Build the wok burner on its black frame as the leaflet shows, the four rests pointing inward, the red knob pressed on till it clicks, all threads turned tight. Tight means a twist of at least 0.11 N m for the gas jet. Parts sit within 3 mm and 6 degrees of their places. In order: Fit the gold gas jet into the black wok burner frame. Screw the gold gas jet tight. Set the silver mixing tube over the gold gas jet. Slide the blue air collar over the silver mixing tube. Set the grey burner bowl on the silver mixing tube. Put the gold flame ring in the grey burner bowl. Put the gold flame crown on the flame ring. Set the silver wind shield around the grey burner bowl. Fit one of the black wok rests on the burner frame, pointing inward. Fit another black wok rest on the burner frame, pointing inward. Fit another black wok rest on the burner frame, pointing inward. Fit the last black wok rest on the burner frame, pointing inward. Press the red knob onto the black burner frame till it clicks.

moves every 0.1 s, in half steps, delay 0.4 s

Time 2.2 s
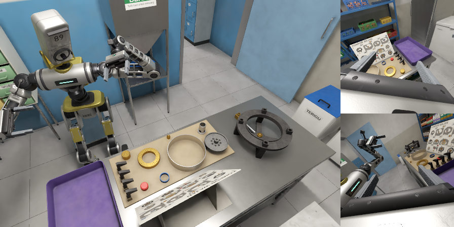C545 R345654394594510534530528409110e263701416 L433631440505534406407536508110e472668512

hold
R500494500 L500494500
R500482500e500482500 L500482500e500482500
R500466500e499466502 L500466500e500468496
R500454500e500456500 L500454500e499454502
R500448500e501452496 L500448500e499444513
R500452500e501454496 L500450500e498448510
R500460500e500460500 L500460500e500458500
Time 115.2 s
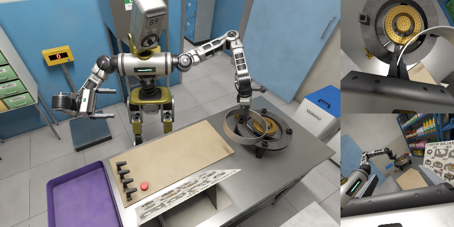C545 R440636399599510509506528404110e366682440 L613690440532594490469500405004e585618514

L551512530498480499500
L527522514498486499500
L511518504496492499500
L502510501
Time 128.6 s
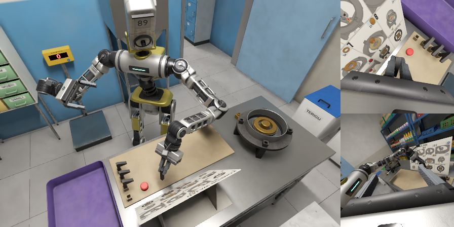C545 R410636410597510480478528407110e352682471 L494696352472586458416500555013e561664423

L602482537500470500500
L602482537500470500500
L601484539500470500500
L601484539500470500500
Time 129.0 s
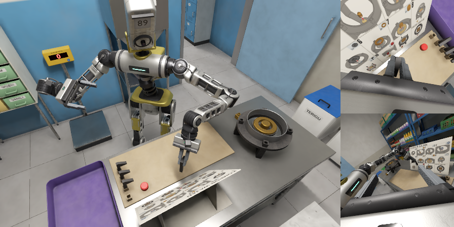C545 R410636410597510480478528407110e352682471 L517692361483586453406500534013e576655438

L601482539500468500500
L601482539502468501500
L601484539503470499500
L601484539501470498500
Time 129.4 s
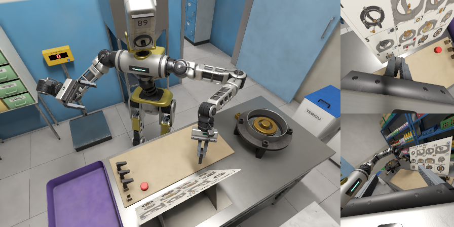C545 R410636410597510480478528407110e352682471 L539689369494586450401500511013e585638455

L601482539500470500500
L601482539500470500500
L601484539501470498500
L601484539501468498500
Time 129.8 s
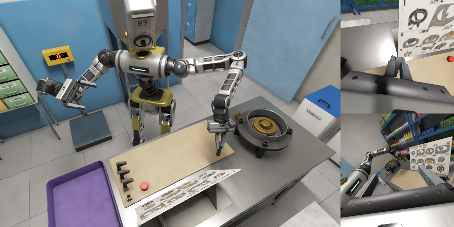C545 R410636410597510480478528407110e352682471 L562685378506587450401500487013e585623471

L600482540500468500500
L600482540500470500500e492490533
L600482540500470500500e494496528
L600484540501470498500
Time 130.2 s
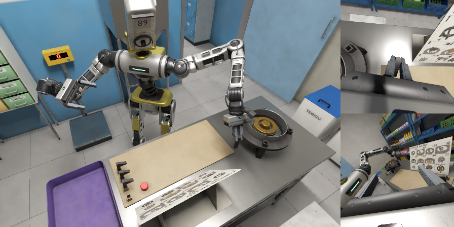C545 R410636410597510480478528407110e352682471 L584681386518587453407500464013e582615481

L600482540501470498500
L600482540500470500500
L599482542500468500500
L599484542501468498500
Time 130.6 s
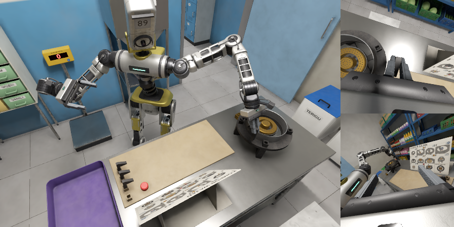C545 R410636410597510480478528407110e352682471 L607678395528587459418500443013e580613487

L600484540501470498500
L600486540500470500500
L599492542501470498500
L596502541501470498500e511524476
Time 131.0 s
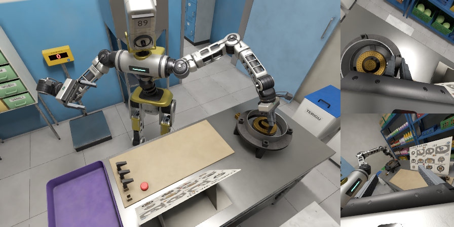C545 R410636410597510480478528407110e352682471 L629674405537587467433500425013e580613488

L583522536501470498500
L564542529501472498500
L535548515501480498500
L509540504498486499500
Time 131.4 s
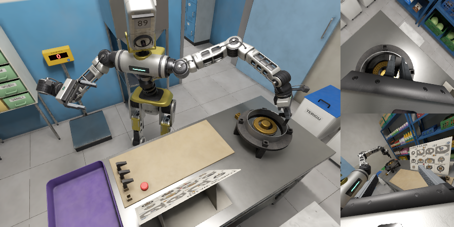C545 R410636410597510480478528407110e352682471 L649673413543587475450500414013e582615485

L499526502500492500500
L497514501500496500500
hold
hold
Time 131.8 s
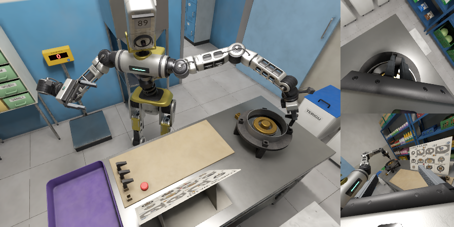C545 R411636410597510480478528407110e352682471 L660682418547587483467500405013e584621478

hold
hold
hold
L512502496
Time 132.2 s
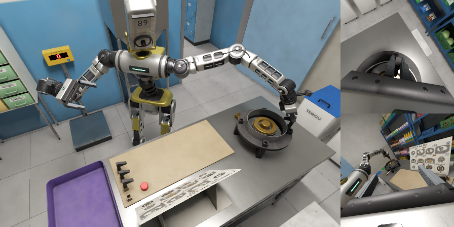C545 R410636410597510480478528407110e352682471 L660684418547587484469500405013e585622477

L522508493502500501500
L519516495502498501500
L514520497
L506524500500500500500
L500528500
L500528500
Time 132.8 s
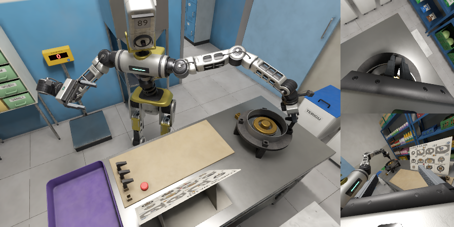C545 R410636410597510480478528407110e352682471 L663686417547587485469500405013e585625473

L500526500
L500516500
L500508500
hold
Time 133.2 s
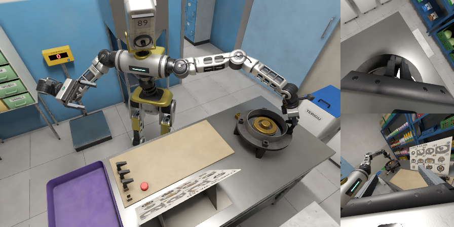C545 R410636410597510480478528407110e352682471 L664691417547587485469500405013e586627472

hold
hold
hold
hold
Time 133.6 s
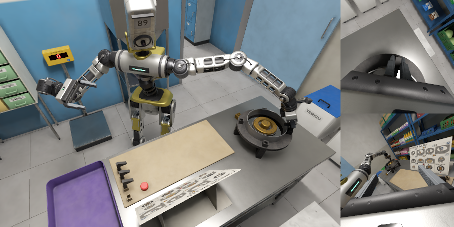C545 R410636410597510480478528407110e352682471 L664695417547587485470500405013e586628471

L500500500500500500513
L500498500
L500486500
L498470499
L488448498500506500500
L475434493501514503504
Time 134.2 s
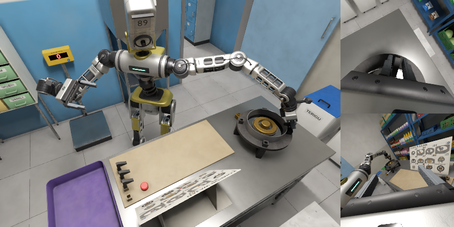C545 R410636410597510480478528407110e352682471 L664695417547587485470500405026e586628471

L444446485501522503500e493468540
L413470475500528504500e490468550
L399490472502530505500e488470543
L397502472502530505500e490476532
